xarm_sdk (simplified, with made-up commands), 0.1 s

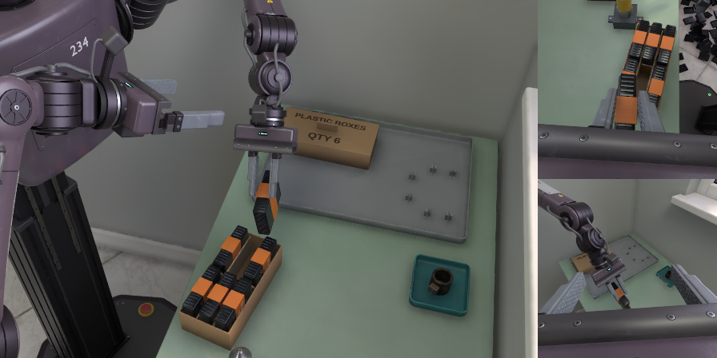R 327 65 478, 29 86 -42, 96 -26 13, 110. L 356 198 194, 31 -55 -77, -93 -36 -11, 27. Base. Camera 832 -454 1052, -40 57 -72, 82 58 0
right.set_servo_cartesian([326.9, 64.6, 478.2, 162.8, -63.8, 90.5])
right.set_gripper_position(850)
left.set_servo_cartesian([356.4, 197.8, 194.1, -172.0, -38.5, -73.6])
left.set_gripper_position(206)
base.move(0.0, 0.0, 0.0)

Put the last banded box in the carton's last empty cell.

right.set_servo_cartesian([326.8, 64.5, 478.2, 163.0, -63.8, 90.4])
left.set_servo_cartesian([349.9, 164.8, 195.4, -172.4, -38.1, -82.4])
left.set_gripper_position(177)
base.move(0.1, 0.0, 0.0)
